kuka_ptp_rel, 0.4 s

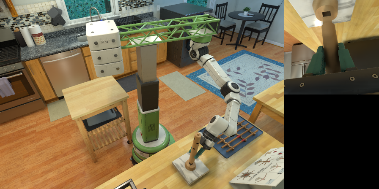R joints 73 68 81 60 -93 -49 40, 3 -616 158, -67 -22 -71, 31 -95 0, 31. Torso joints 558. Base. Camera -385 -1072 1053, 18 76 -63, 96 -26 -5

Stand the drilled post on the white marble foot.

PTP_REL {A1 0.30, A2 -0.50, A3 -0.08, A4 -0.61, A5 0.08, A6 0.27, A7 0.56}
GRIP(0.3)
